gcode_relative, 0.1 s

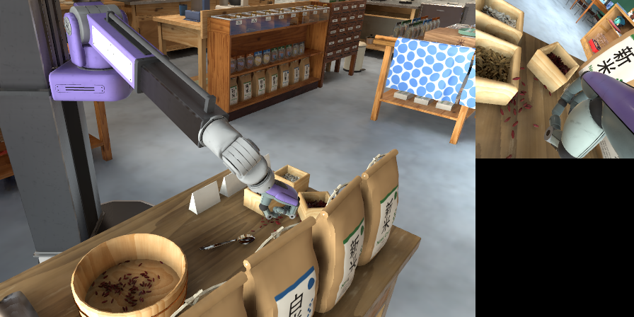R 594 -523 725, 0 0 -100, 97 26 0, 0, tips 17 40 104, 20 51 102, 7 34 78, -8 30 70, -17 31 62. Camera 441 -1275 1300, 5 88 -47, 100 -4 3

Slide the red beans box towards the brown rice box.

G91 G1 X7.8 Y5.2 Z12.6 A0.0 B0.0 C-1.5 S0.0
